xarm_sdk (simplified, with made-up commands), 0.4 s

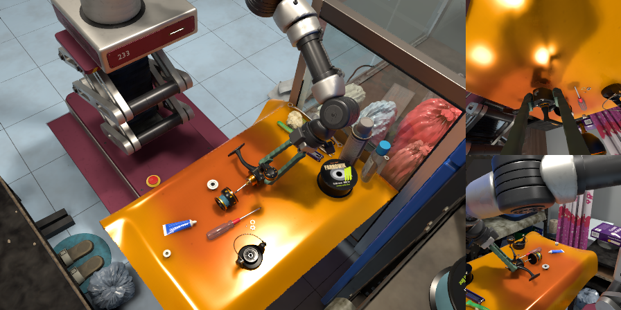R 556 115 54, -28 -49 -83, 89 -45 -3, 42. Camera 898 -342 909, -42 40 -82, 64 77 4
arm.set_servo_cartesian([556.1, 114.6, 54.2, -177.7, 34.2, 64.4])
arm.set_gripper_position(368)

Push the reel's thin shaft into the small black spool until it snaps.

arm.set_servo_cartesian([554.5, 98.3, 51.2, -175.8, 34.5, 65.4])
arm.set_gripper_position(281)
